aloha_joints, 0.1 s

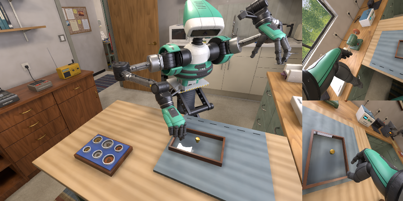R joints 115 97 -105 118 76 -55 20, 478 -400 96, 0 0 -100, 100 9 0, 18, tips 15 23 124, 16 68 125, 6 44 73, -10 40 65, -21 39 59. L joints 124 27 -73 98 79 -102 68, 493 27 363, 0 0 -100, -100 0 0, 96, tips 15 12 123, 21 -106 124, 4 -106 125, -13 -107 122, -28 -104 102. Torso joints 196. Base. Camera 905 -671 564, -81 31 -49, 39 92 -8
[2.166, 0.477, -1.276, 1.717, 1.387, -1.781, 1.191, 1.00, 0.015, 0.012, 0.123, 0.021, -0.106, 0.124, 0.004, -0.106, 0.125, -0.013, -0.107, 0.122, -0.028, -0.104, 0.102, 2.004, 1.688, -1.837, 2.053, 1.331, -0.954, 0.342, 0.18, 0.015, 0.023, 0.124, 0.016, 0.068, 0.125, 0.006, 0.044, 0.073, -0.010, 0.040, 0.065, -0.021, 0.039, 0.059, 0.196, 0.000, 0.000, 0.000]

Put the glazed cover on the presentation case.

[2.165, 0.477, -1.276, 1.717, 1.387, -1.780, 1.191, 1.00, 0.015, 0.012, 0.123, 0.021, -0.106, 0.124, 0.004, -0.106, 0.125, -0.013, -0.107, 0.122, -0.028, -0.104, 0.102, 1.968, 1.578, -1.828, 2.103, 1.234, -0.959, 0.537, 0.21, 0.015, 0.022, 0.125, 0.015, 0.072, 0.126, 0.006, 0.044, 0.074, -0.010, 0.040, 0.065, -0.021, 0.039, 0.060, 0.196, 0.000, 0.000, 0.000]
